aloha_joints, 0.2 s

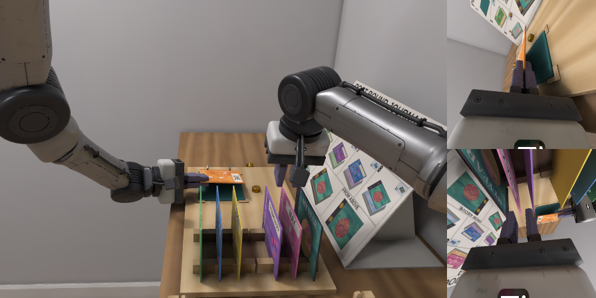R joints -24 6 -33 125 -15 -85 31, 243 -82 161, 32 4 -95, 1 100 4, 18. L joints 22 18 -62 44 -20 55 143, 437 68 53, 25 -96 -10, -24 3 -97, 2. Torso joints 663. Base. Camera -344 84 452, 92 -8 -38, -7 -100 3
[0.391, 0.321, -1.087, 0.774, -0.348, 0.961, 2.490, 0.02, -0.419, 0.109, -0.570, 2.189, -0.269, -1.478, 0.544, 0.19, 0.663, 0.000, 0.000, 0.000]

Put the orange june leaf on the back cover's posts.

[0.388, 0.314, -1.071, 0.760, -0.353, 0.975, 2.429, 0.44, -0.463, 0.121, -0.591, 2.199, -0.328, -1.471, 0.557, 0.19, 0.663, 0.000, 0.000, 0.000]
